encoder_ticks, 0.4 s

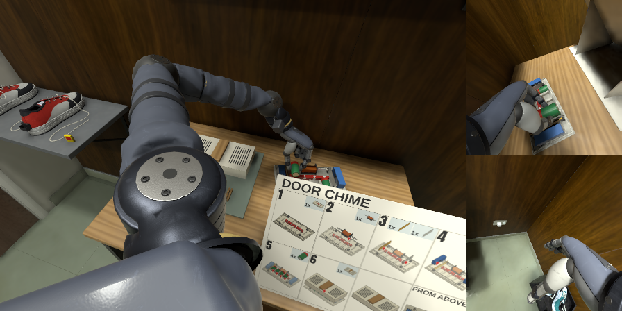R joints 93 38 -57 85 -117 97 -142, 631 -227 1202, 0 0 -100, 100 0 0, 96, tips 15 -12 123, 21 106 124, 4 106 125, -13 107 122, -28 104 102. L joints 87 90 -110 94 127 -41 -40, 439 451 881, -12 -23 -97, -90 43 1, 11, tips 15 -27 125, 15 -61 125, 6 -44 63, -10 -42 56, -22 -42 51. Torso joints 698. Head 69 45. Camera 79 76 1412, 25 66 -71, 93 -36 0
3104,2486,1394,3020,717,3147,429,96,15,-12,123,21,106,124,4,106,125,-13,107,122,-28,104,102,3036,3071,792,3114,3491,1576,1595,11,15,-27,125,15,-61,125,6,-44,63,-10,-42,56,-22,-42,51,698,2832,2561

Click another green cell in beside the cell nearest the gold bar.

3105,2485,1394,3020,717,3148,430,96,15,-12,123,21,106,124,4,106,125,-13,107,122,-28,104,102,2981,2959,794,3040,3529,1651,1596,0,17,-50,118,19,-42,118,6,-45,63,-11,-42,56,-21,-41,51,698,2831,2560
